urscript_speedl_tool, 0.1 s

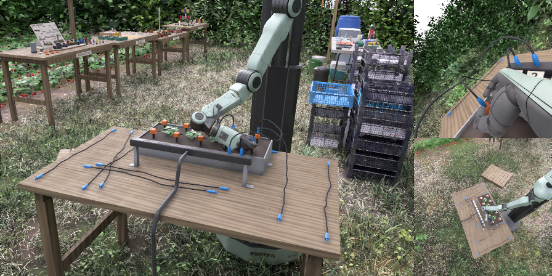R 224 614 1465, 88 37 31, 31 6 -95, 14, tips 22 33 129, 23 79 130, 8 52 88, -13 48 79. Base. Camera 1507, 1 38 93, 100 -3 0

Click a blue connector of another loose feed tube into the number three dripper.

speedl(in_tool([-0.009, -0.001, -0.063, 0.00, 0.00, 0.00]), a=5)
rq_move(227)
set_thumb([0.000, 0.000, 0.000])
set_index([-0.002, -0.016, 0.000])
set_middle([0.000, -0.002, 0.014])
set_ring([0.000, 0.000, 0.000])
set_base([0.000, 0.000, 0.00])
